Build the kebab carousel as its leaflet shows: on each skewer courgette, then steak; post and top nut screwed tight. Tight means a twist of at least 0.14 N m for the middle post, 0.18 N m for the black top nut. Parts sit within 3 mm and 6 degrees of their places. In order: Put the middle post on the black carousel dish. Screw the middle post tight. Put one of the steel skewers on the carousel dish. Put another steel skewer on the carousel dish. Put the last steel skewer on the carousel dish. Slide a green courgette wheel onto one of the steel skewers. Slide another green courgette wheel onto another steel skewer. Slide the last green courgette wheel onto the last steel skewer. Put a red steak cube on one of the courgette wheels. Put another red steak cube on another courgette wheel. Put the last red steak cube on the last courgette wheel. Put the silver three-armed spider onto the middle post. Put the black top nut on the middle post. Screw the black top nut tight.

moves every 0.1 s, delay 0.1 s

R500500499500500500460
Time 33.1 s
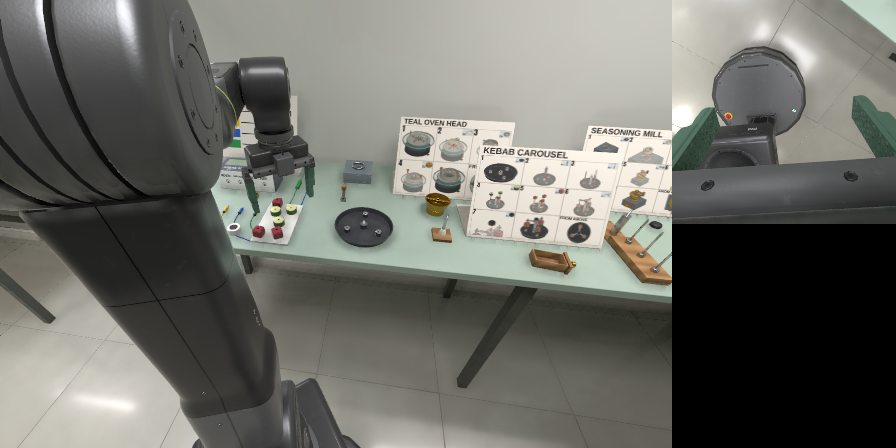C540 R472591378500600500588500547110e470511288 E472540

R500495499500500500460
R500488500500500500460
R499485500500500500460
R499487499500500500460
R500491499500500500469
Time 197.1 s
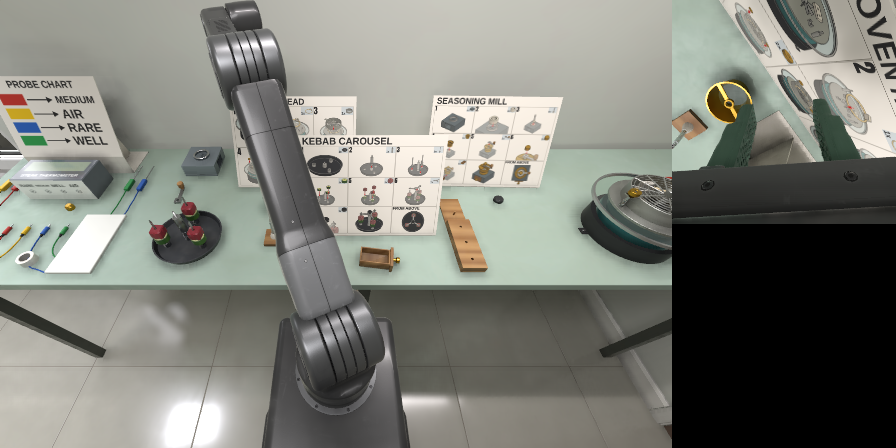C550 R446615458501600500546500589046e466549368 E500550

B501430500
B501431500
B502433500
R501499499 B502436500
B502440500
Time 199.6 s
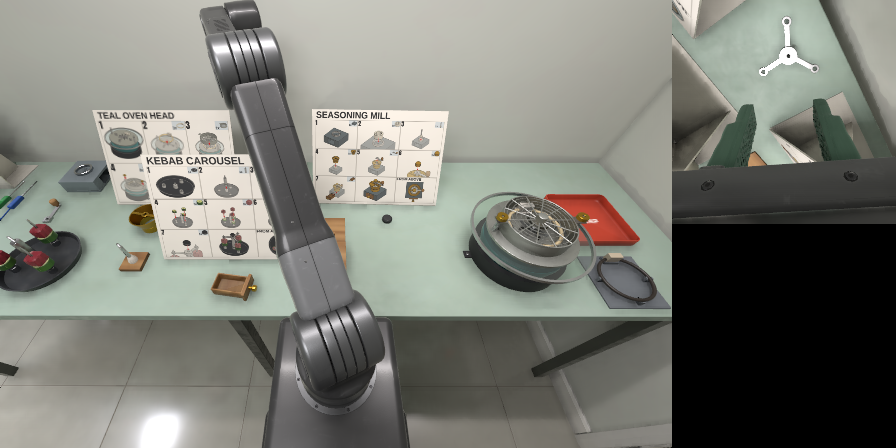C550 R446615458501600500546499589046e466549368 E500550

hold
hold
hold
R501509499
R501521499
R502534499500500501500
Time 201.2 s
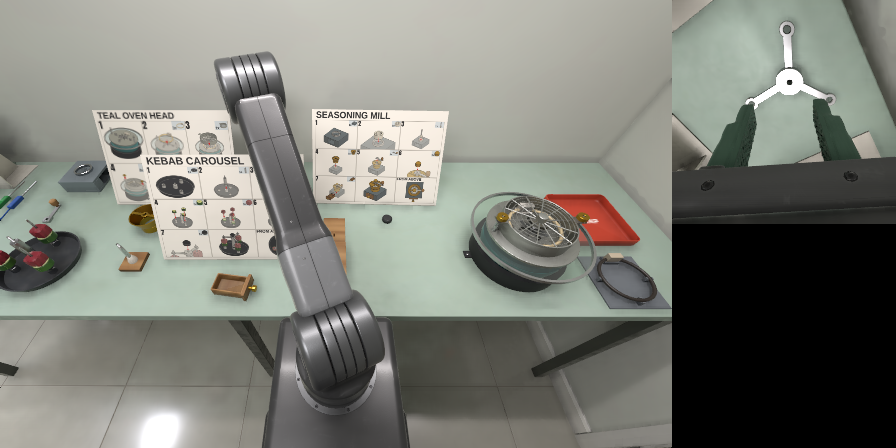C550 R446654458500600500546500589046e464559375 E500550

hold
R501501499
R501509500
R502520500
R503530500500501500500
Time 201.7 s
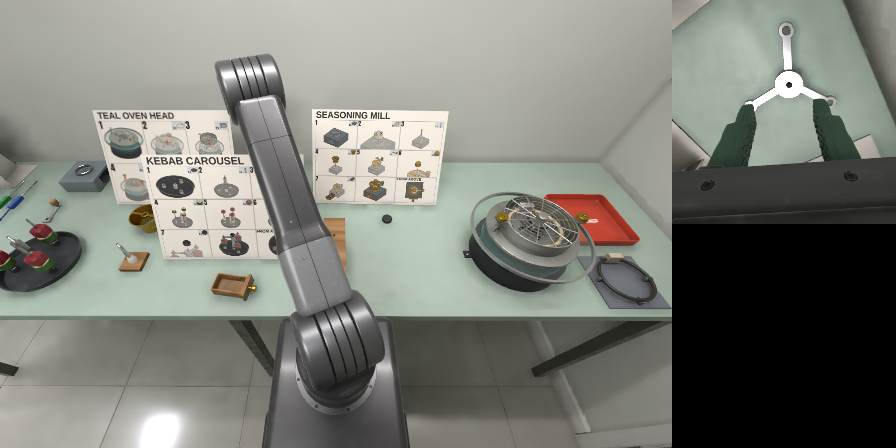C550 R446659459500600500546500589046e463561376 E500550

R504536500
R504537501500501500500
R503535501500502500500
R502528500
R501519499
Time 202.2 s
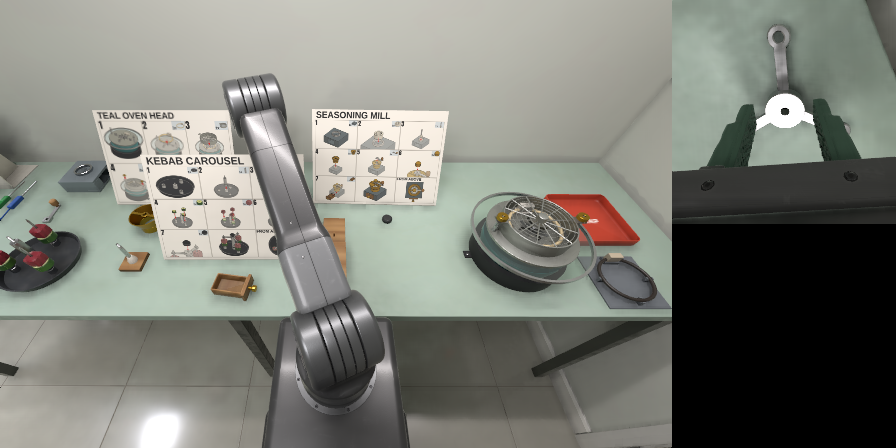C550 R448678459500600500548500588046e462571381 E500550

R501509499
hold
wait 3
R501499499500500500460
R501499499500500500460
R501499499500500500460
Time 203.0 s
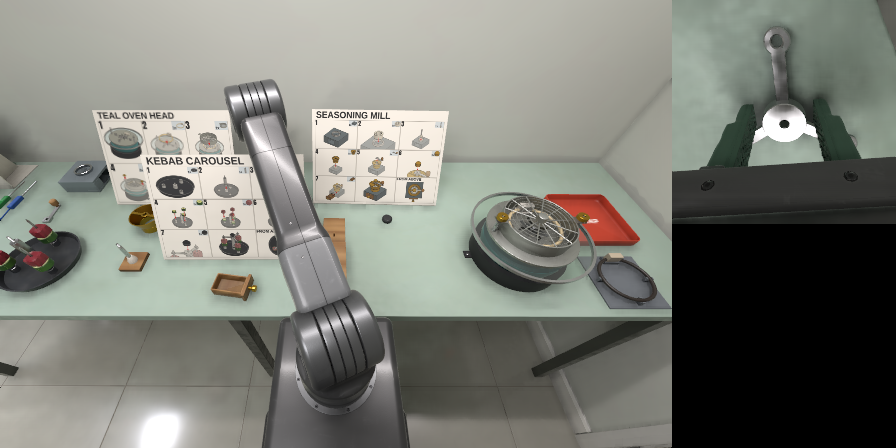C550 R448681459500600500548500588036e462573382 E500550

R501499499500500500464
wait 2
R501493499
R501483498
R501470496
R501458493
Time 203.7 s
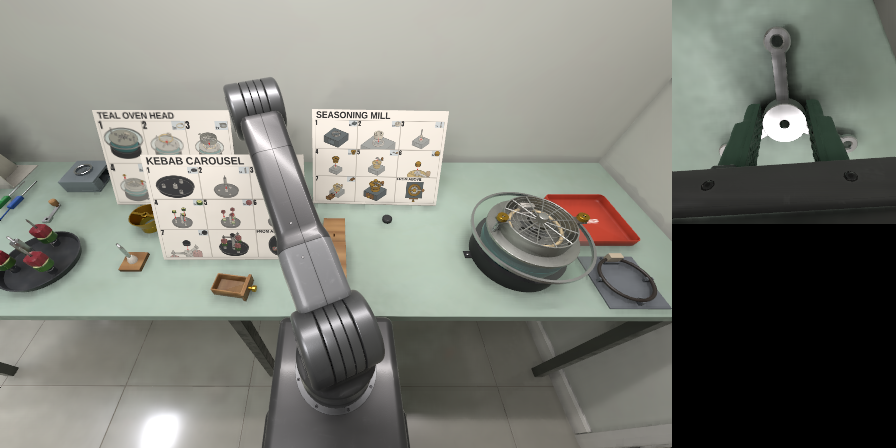C550 R448676459500600500548500588035e463568380 E500550

R500451490
R500449488
R501450488
R501450488
R501449488
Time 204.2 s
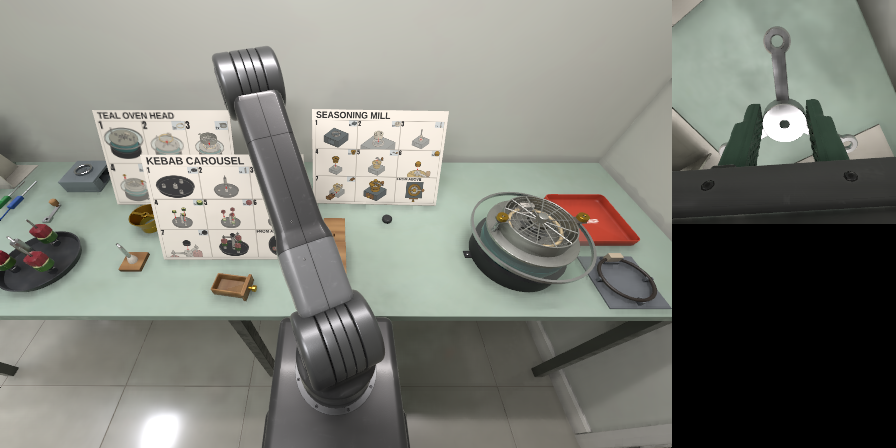C550 R448650454500600500548500588035e465552370 E500550

R501449488
R501450488
R501450488
R501449488
R501449488
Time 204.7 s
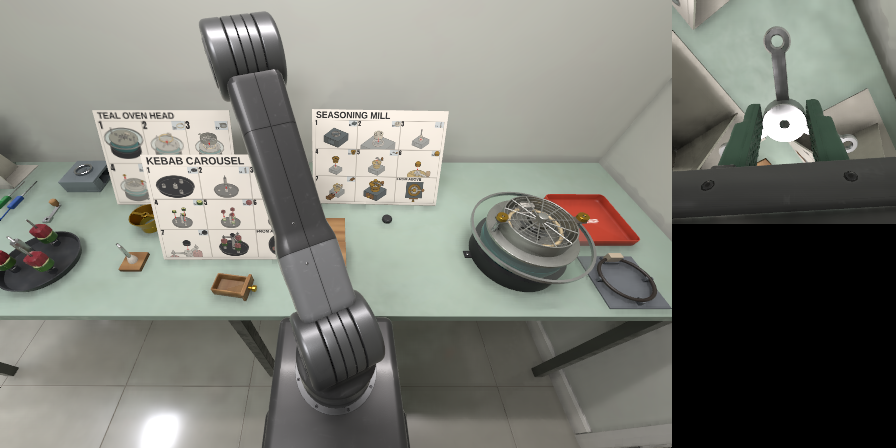C550 R448623448500600500548500587035e469539359 E500550

R501451488
R501454489
R501462491
R501472493
R501483495
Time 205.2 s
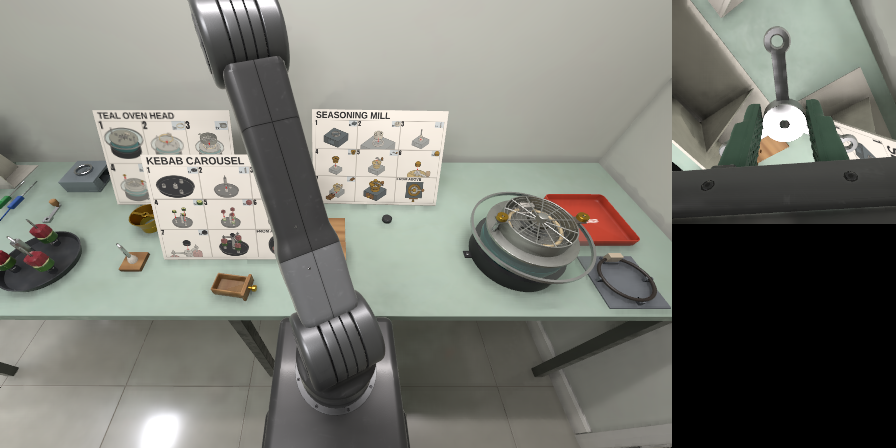C550 R448600443500600500548500587035e471533353 E500550

R501492497
hold
hold
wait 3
R501498498
hold
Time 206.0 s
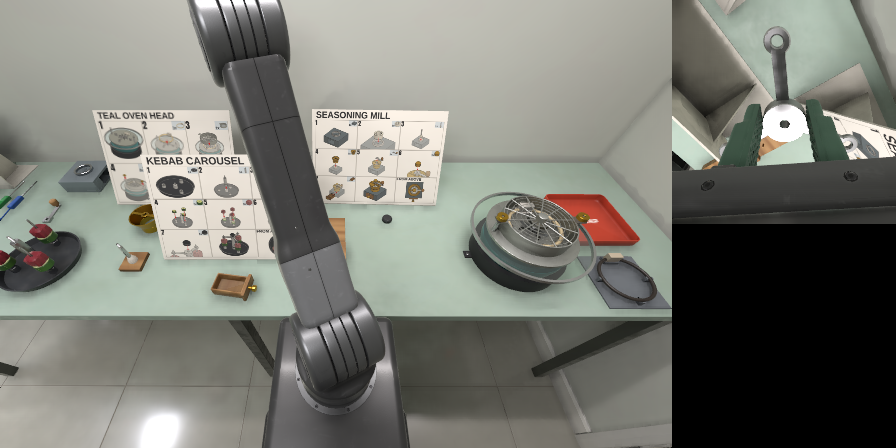C550 R448597442500600500548500587035e471532352 E500550

hold
hold
B497503500
B490512500
B481525500
B473536500
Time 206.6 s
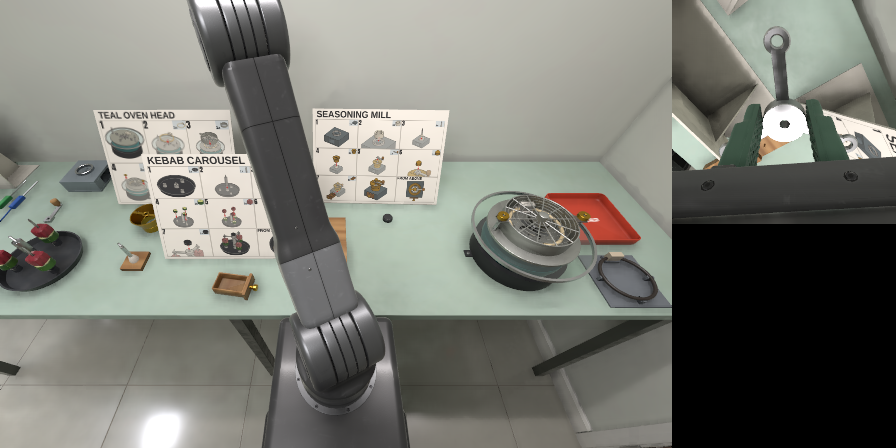C550 R447597441500600499548501587035e468532350 E500550

R497499497 B468541500
B467541500
B471537500
B478529501
B487517501
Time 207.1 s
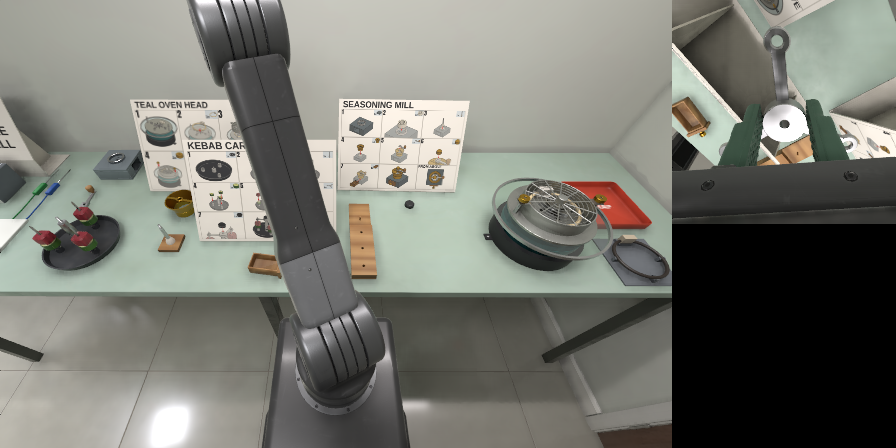C550 R448597442500600500548500588035e470532352 E500550

B496509500
B500514499
B501528500
B500543500
B500551500
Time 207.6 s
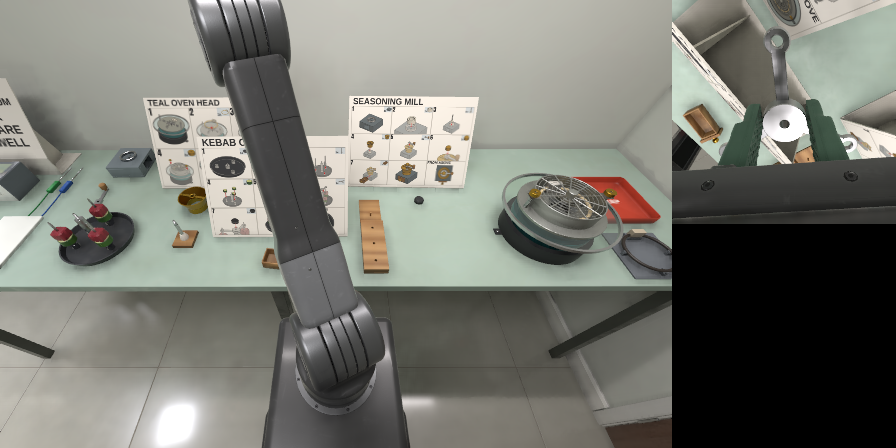C550 R447597442500600500548501588035e466532352 E500550

B500552500
B500547500
B500535499
B500519499
hold
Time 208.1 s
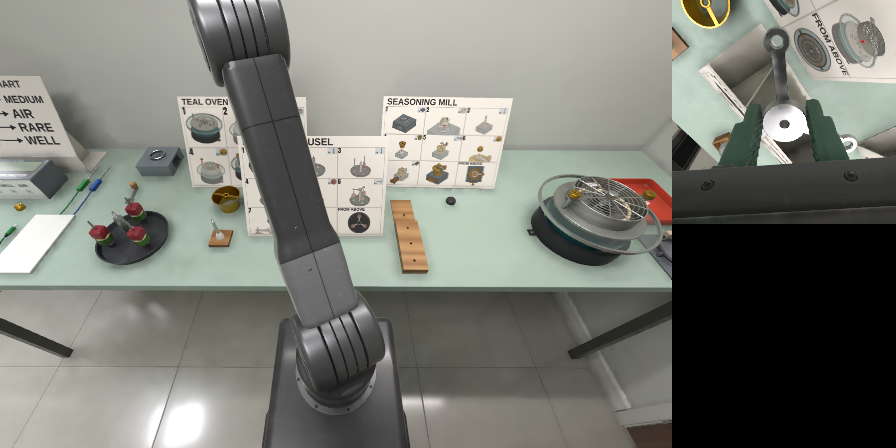C550 R448597442501600500548500588035e472532352 E500550

hold
hold
hold
hold
hold
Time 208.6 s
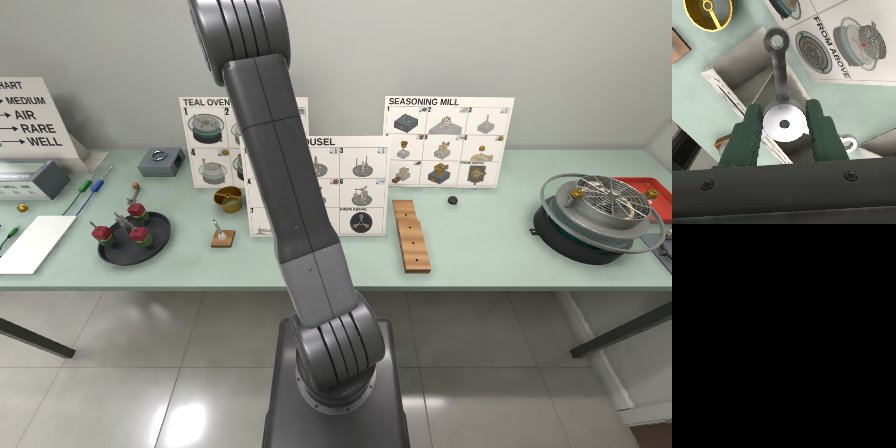C550 R448597442500600500548500588035e471532352 E500550

hold
R492503493500497500500
R480508487500494500500
R468512481501491500500
R462515477500489501500
